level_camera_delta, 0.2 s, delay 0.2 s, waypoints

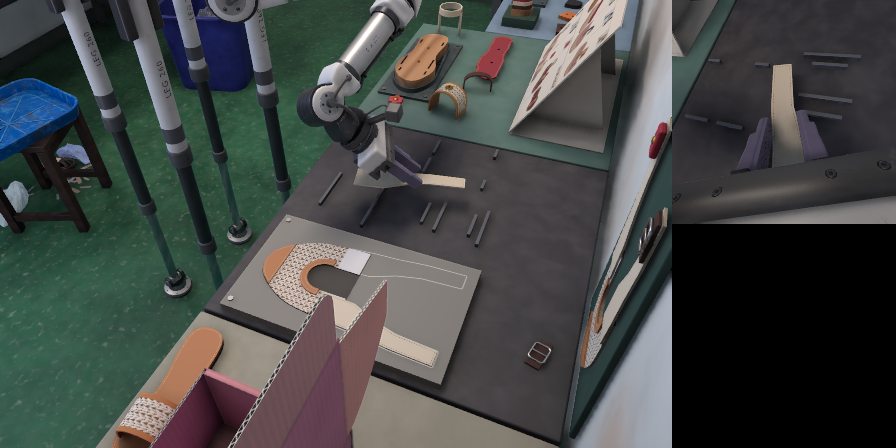R 111 646 793, 73 69 -1, -3 2 -100, 30. Base. Camera 1485, -4 69 72, 100 5 0

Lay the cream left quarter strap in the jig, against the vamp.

R486489410498512497495 B500500500
